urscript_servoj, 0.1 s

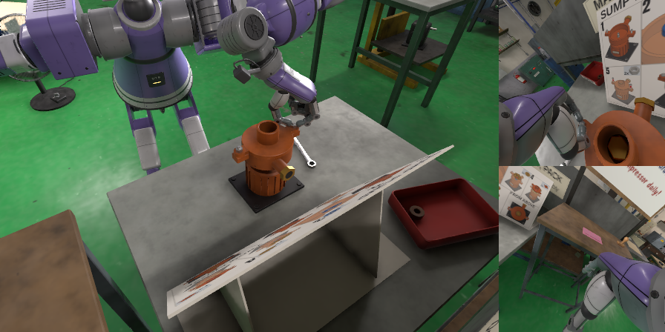R joints 26 83 50 112 87 -96 17, 419 -434 217, 0 0 -100, 100 0 0, 96, tips 15 -12 123, 21 106 124, 4 106 125, -13 107 122. L joints 154 45 -107 114 81 -110 127, 506 238 142, 0 1 -100, -40 -92 -1, 2, tips 18 -34 106, 18 -58 108, 6 -44 68, -10 -40 60. Torso joints 291. Base. Camera 959 -34 550, -66 24 -71, 36 93 -2
servoj([0.4555, 1.4537, 0.8756, 1.9582, 1.5220, -1.6678, 0.2980]) # right
rq_move(0) # right
set_thumb([0.015, -0.012, 0.123]) # right
set_index([0.021, 0.106, 0.124]) # right
set_middle([0.004, 0.106, 0.125]) # right
set_ring([-0.013, 0.107, 0.122]) # right
servoj([2.6938, 0.7913, -1.8762, 1.9842, 1.4158, -1.9156, 2.2139]) # left
rq_move(250) # left
set_thumb([0.018, -0.034, 0.106]) # left
set_index([0.018, -0.058, 0.108]) # left
set_middle([0.006, -0.044, 0.068]) # left
set_ring([-0.010, -0.040, 0.060]) # left
set_torso([0.291])
set_base([0.000, 0.000, 0.0000])

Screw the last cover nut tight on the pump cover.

servoj([0.4552, 1.4560, 0.8745, 1.9574, 1.5224, -1.6663, 0.2987]) # right
servoj([2.7046, 0.9649, -1.8466, 2.1263, 1.2744, -1.6867, 1.7537]) # left
rq_move(255) # left
set_thumb([0.018, -0.038, 0.104]) # left
set_index([0.020, -0.051, 0.105]) # left
set_middle([0.006, -0.044, 0.066]) # left
set_ring([-0.010, -0.041, 0.058]) # left
